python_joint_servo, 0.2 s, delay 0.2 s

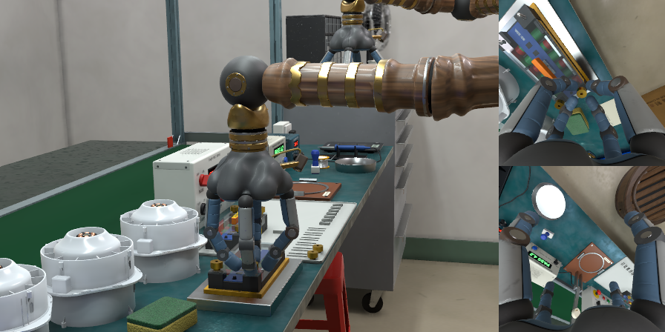R joints 64 89 -84 112 91 -96 -42, 621 -347 275, 0 0 -100, 0 100 0, 195, tips 0 -110 179, 109 0 179, 0 109 179, -109 0 179. L joints 81 70 -88 88 70 -91 19, 607 643 78, 0 0 -100, -98 -21 0, 30, tips 0 25 179, 24 0 179, 0 -25 179, -24 0 178. Torso joints 291. Base. Camera 272 1627 426, 32 -93 -18, -95 -32 -3
right.servo_j([1.121, 1.549, -1.460, 1.960, 1.591, -1.680, -0.732])
right.gripper.move(0.195)
right.move_thumb(0.000, -0.110, 0.179)
right.move_index(0.109, 0.000, 0.179)
right.move_middle(0.000, 0.109, 0.179)
right.move_ring(-0.109, 0.000, 0.179)
left.servo_j([1.411, 1.224, -1.533, 1.533, 1.224, -1.590, 0.325])
left.gripper.move(0.030)
left.move_thumb(0.000, 0.025, 0.179)
left.move_index(0.024, 0.000, 0.179)
left.move_middle(0.000, -0.025, 0.179)
left.move_ring(-0.024, 0.000, 0.178)
torso.move(0.291)
base.move(0.000, 0.000, 0.000)

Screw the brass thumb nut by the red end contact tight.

left.servo_j([1.406, 1.167, -1.469, 1.531, 1.165, -1.644, 1.055])
left.move_thumb(0.000, 0.024, 0.178)
left.move_index(0.024, 0.000, 0.178)
left.move_middle(0.000, -0.024, 0.178)
